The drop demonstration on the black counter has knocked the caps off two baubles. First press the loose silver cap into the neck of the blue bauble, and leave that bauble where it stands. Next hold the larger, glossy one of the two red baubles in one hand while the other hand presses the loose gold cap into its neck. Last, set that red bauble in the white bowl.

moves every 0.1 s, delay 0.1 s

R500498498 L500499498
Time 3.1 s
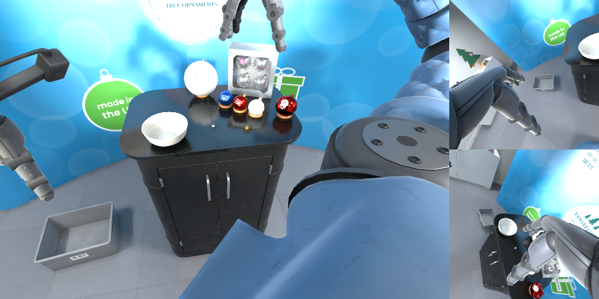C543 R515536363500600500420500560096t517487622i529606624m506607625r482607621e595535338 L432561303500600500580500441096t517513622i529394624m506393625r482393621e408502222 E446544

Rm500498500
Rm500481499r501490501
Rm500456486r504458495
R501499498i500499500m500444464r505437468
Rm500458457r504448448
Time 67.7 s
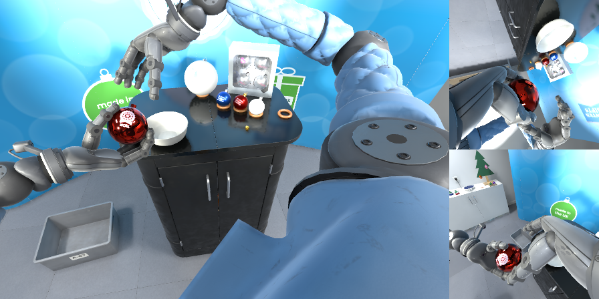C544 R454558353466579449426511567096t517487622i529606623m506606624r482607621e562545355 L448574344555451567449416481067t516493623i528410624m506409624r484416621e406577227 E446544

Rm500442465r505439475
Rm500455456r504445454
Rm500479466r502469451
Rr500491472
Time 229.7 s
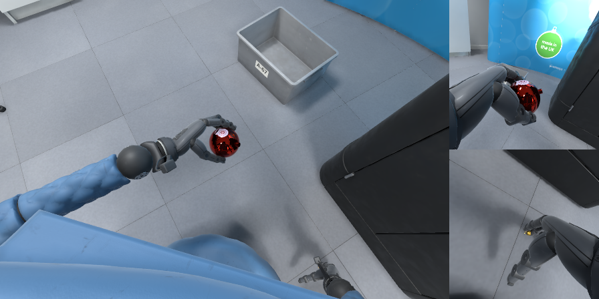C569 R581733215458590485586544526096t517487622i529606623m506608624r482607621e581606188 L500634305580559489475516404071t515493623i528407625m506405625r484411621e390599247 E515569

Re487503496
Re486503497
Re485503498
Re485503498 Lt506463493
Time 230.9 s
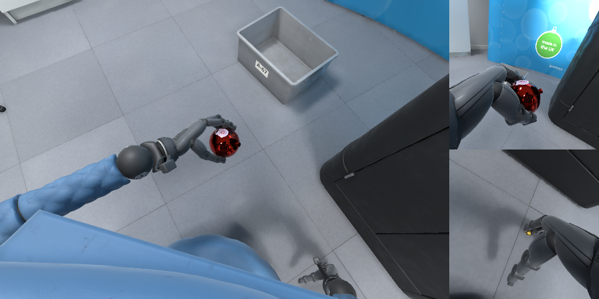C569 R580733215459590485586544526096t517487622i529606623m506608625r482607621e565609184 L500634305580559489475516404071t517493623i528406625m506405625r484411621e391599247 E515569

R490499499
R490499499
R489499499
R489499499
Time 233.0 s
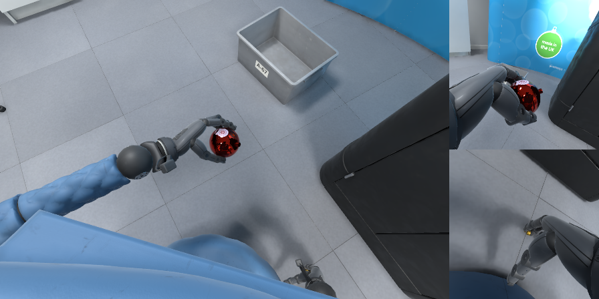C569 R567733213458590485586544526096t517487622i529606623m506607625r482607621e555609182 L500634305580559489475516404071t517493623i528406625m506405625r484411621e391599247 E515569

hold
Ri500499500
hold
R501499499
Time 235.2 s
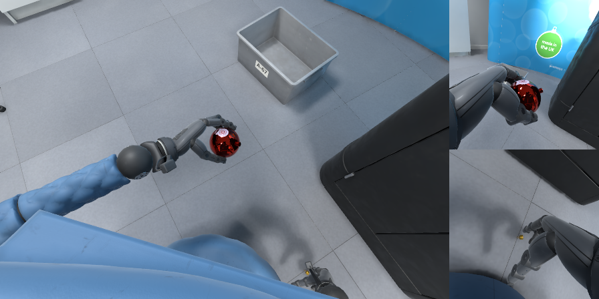C569 R572726212458590485586544526070t517487622i529602625m506547588r487543589e558606175 L500634305580559489475516404071t519493624i528406625m506405625r484411621e391599247 E515569

hold
hold
Lt502463493m499513499
hold
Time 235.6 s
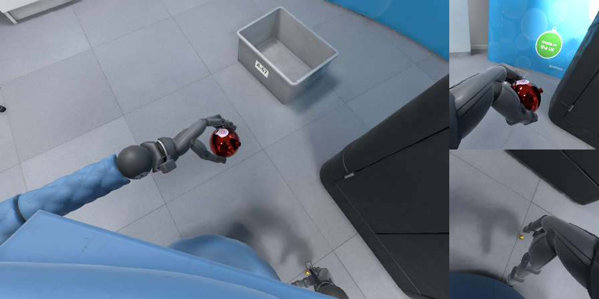C569 R572726212458590485586544526069t517487622i529602625m506544575r487541567e558606175 L500634305580559489475516404071t519493624i528406625m506405625r484411621e391599247 E515569

hold
hold
hold
hold
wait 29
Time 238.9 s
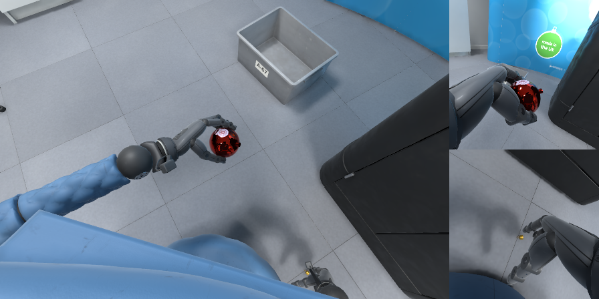C569 R572726212458590485586544526070t517487622i529603625m506544575r487540567e558606175 L500634305580559489475516404071t517493624i528406625m506405625r484411621e391599247 E515569

hold
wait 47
R501500500501500498500t500511502i500496501
R502501501502500497500t500516502i499491501
R503501502502500497500t500517501i499489500
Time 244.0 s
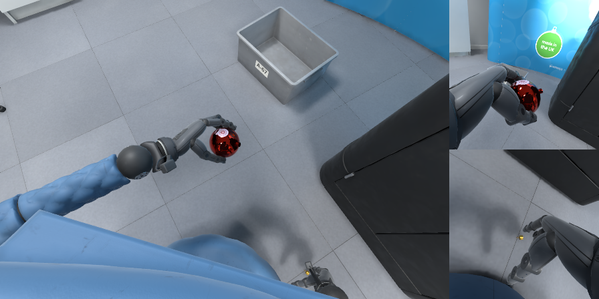C569 R572727212459590486586543526068t517489622i529603625m506544575r487540567e557606175 L500634305580559489475516404071t517493624i528406625m506405625r484411621e391599247 E515569

R503501502502500497500t500513500i499493499
R502501502502500496500t500512500
R503501502502500496500t500514500i500495499
R503502502502500497500t500515500i499490499
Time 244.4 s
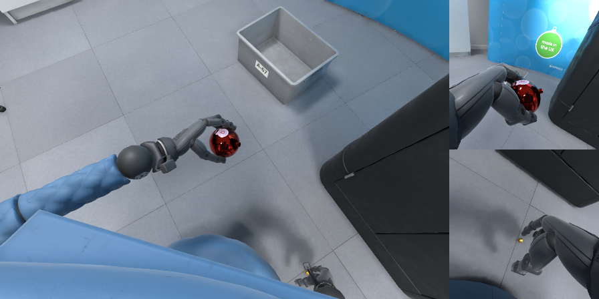C569 R573728214464593489588538527042t517508623i527590625m506544575r487540567e554606176 L500634305580559489475516404071t517493624i528406625m506405625r484411621e391599247 E515569

R502502501502500497500i499489500
R502501501503500496500t500507500i499488500
R503501501502499496500t500506500i499488500
R503502502502499496500t500506500i499488500
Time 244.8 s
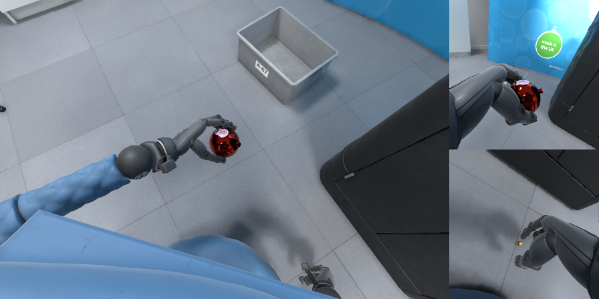C569 R574729214469595492590532529022t517522624i526578625m506544575r487540567e551607178 L500634305580559489475516404071t517493624i528406625m506405625r484411621e391599247 E515569

R503502502502500496500t499500500i499491500
R502501502502500497500t500502499i500496499m500500499r500500499
R503501502502500497500t500501500i500498500r500499500e496502507
R503501502502500496500t501500500i500498500e496502509
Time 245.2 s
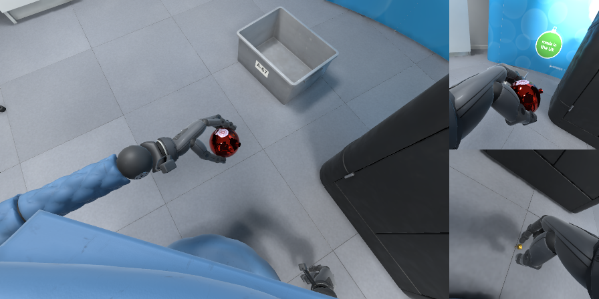C569 R576730215474596494592527530013t517526623i525566625m506544575r487541567e548608182 L500634305580559489475516404071t517493624i528406625m506405625r484411621e391599247 E515569

R502502502502500497500t500503499i499495499m500499499r500500499
Rt500501500i500498500m500500501r500501500
R500501500i500499500m500500501e501502503
R501501500t500504499i500497499m500500499r500500499e503502502
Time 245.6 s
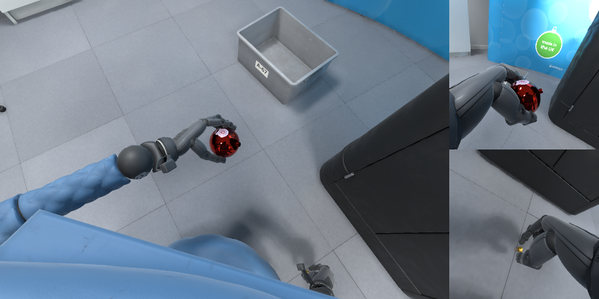C569 R577731216478597496592522531008t517528623i525563624m506544574r487540566e546609185 L500634305580559489475515404071t517493624i528406625m506405625r484411621e391599247 E515569

R500502500t500499500i500501500m500499500r500500501e504502503
Rt500502500i500497500m500500499r500500499e504501503
R500501499t500505499i499495499m500500497r500500497e504501503
R500501499m500500497r500500497e504501503
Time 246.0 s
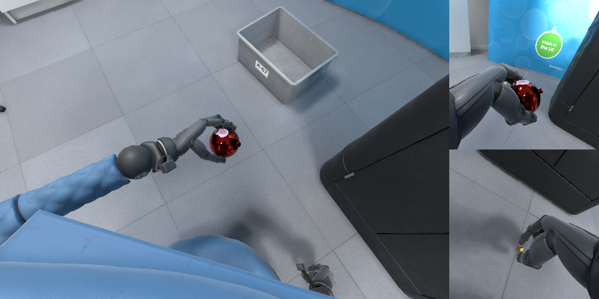C569 R577732216478597496593522531007t517529623i525562624m506543574r487540566e547609186 L500634305580559489475516404071t517493624i528406625m506405625r484411621e391598247 E515569

R500502500t500498501i500502501m500500502r500500501e504502503
Rt500496502i501505502m500500503r500500503e504502503
R500501500e505501503
R500501500t500499500e506501503
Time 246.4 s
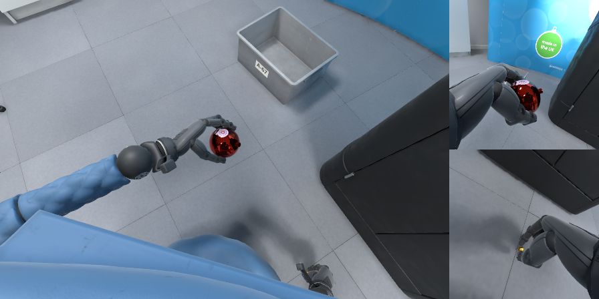C569 R577733216478597496592522531005t517531623i525561625m506544574r487540566e549609187 L500634305580559489475515404071t517493624i528406625m506405625r484411621e391599247 E515569

R500502500i500501500e505502503
R500501500e503501502
Re501500501
hold
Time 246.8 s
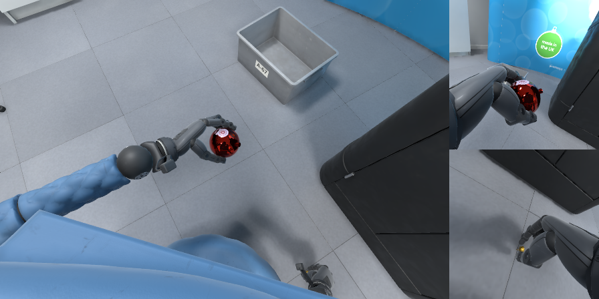C569 R577734216478597496593522531007t517530623i525563625m506544575r487541567e551610187 L500634305580559489475515404071t517493624i528406625m506405625r484411621e391599247 E515569

hold
R499502500
R499506500
R499507500
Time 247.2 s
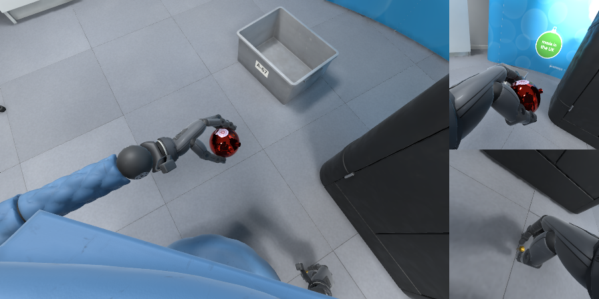C569 R577735216478597496593522531007t517530623i525563625m506544575r487541567e551610188 L500634305580559489475516404071t517493624i528406625m506405625r484411621e391599247 E515569

R500506499
R501504499
R501503500
R500502500
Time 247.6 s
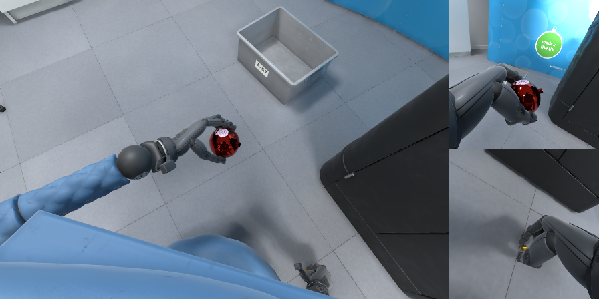C569 R577738216478597496592522531007t517530623i525563625m506544575r487541567e555611193 L500634305580559489475516404071t517493624i528406625m506405625r484411621e390599247 E515569

R500501500
hold
R499500499500500500500
Ri500501500
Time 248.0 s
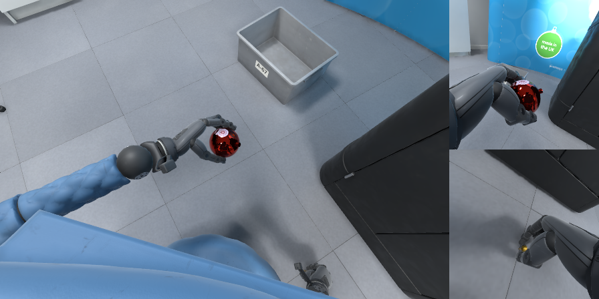C569 R577738216478598497593522531007t517530623i525562625m506544575r487541567e557612195 L500634305580559489475516404071t517493624i528406625m506405625r484411621e391599247 E515569

hold
Rt500502500i500498500
Rt500504500i500496500
hold
Rt500504500i500495500
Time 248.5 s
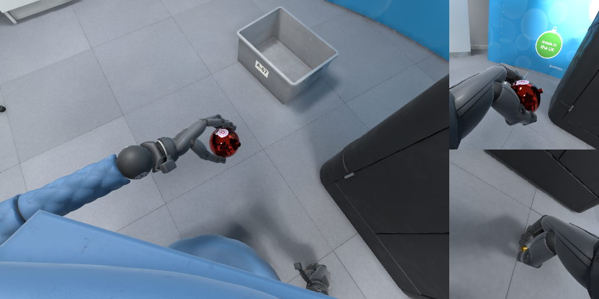C569 R577738216479598497593521531005t517531623i525561625m506544575r487541567e557612195 L500634305580559489475516404071t517493624i528406625m506405625r484411621e391599247 E515569

Rt500504500i500495500
Ri500495500
Rt500504500i500494499
Rt500504500i500493499
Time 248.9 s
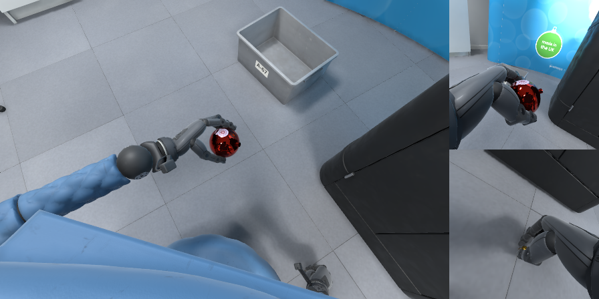C569 R577738216479598497593521531000t517536623i524557625m506544575r487541567e557612195 L500634305580559489475516404071t517493624i528406625m506405625r484411621e391599247 E515569

hold
Rt500504500
Rt500502499i500498499
Rt501506498i500494498m500500498r500500498
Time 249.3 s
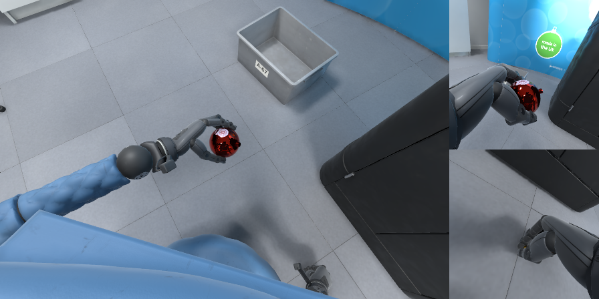C569 R577739216478597496593522531000t517539624i524552625m506544575r487541567e557612195 L500634305580559489475516404071t517493624i528406625m506405625r484411621e391599247 E515569

Rt501507497i500493497m500500497r500500497
Rt501507498i500493497
R501500500t501504499i500497499m500500497r500500497
Rm500500497r500500497
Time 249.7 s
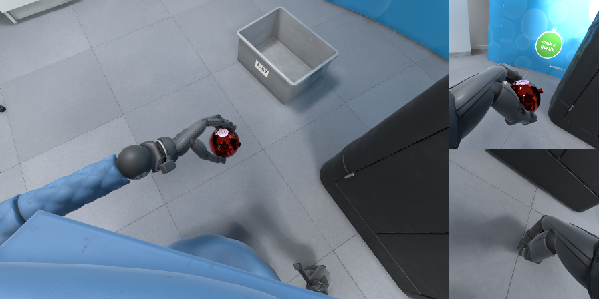C569 R577739216478597496593522531000t517541623i524547623m506544572r487541564e557612195 L500634305580559489475516404071t517493624i528406625m506405625r484411621e391599247 E515569

R501500499m500500497
Rm500500497r500501498
hold
Rm500500499
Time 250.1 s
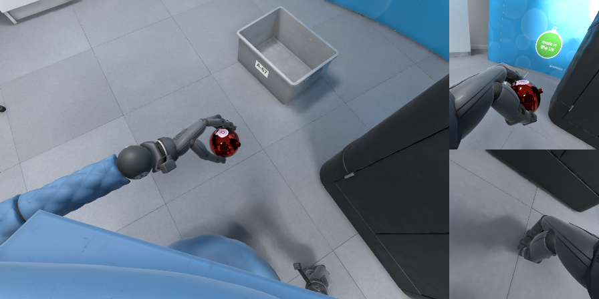C569 R577739216478597497593522531000t517540623i523546623m506544569r487541561e558612197 L500634305580559489475515404071t517493624i528406625m506405625r484411621e391599247 E515569

hold
hold
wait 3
R501497499
R501496499
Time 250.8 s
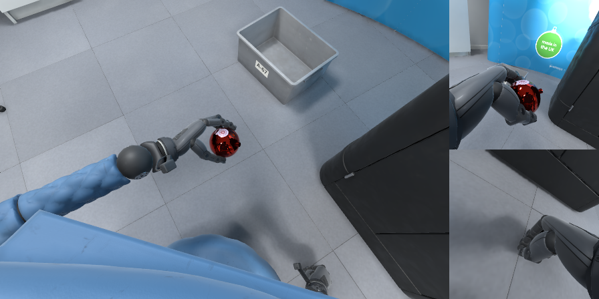C569 R577739216478597497592522531000t517540623i523546623m506544568r487542560e558612197 L500634305580559489475516404071t517493624i528406625m506405625r484411621e391599247 E515569

R501495499
R499493501t501505498i500497498e493497488
R499492500t502506498i500495498r500500499
R500494500t502507498i499494498m500500499
